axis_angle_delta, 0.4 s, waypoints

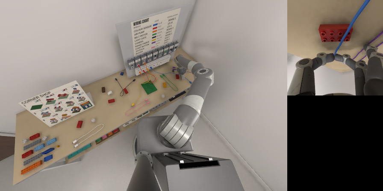R 711 -374 29, -1 -47 -88, 99 -15 7, 0, tips 0 -13 159, 30 95 176, 0 6 162, -30 95 176. Base. Head -4 62. Camera 4 152 924, 47 -3 -88, -7 -100 0

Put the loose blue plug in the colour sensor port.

position: 0.0 0.0 0.0; gripper: 2.9; thumb: 0.0 -1.4 -0.1; index: 0.0 2.7 -1.6; middle: 0.0 1.9 -0.2; ring: 0.0 2.8 -1.8
base: 0.0 0.0 0.0
head: 0.1 0.0
